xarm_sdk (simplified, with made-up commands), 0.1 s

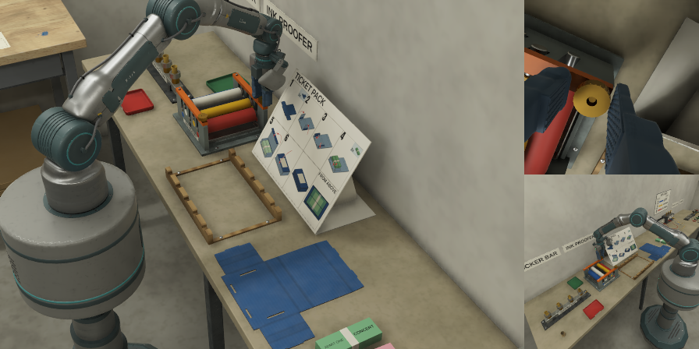R 686 252 131, 0 -1 -100, 13 -99 1, 37. Base. Camera -156 -1455 1324, 34 71 -61, 90 -44 -1
arm.set_servo_cartesian([686.2, 251.8, 130.7, 179.7, 0.1, 7.6])
arm.set_gripper_position(347)
base.move(0.0, 0.0, 0.0)

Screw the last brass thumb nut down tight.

arm.set_servo_cartesian([685.5, 251.8, 130.2, 179.6, 0.1, 4.9])
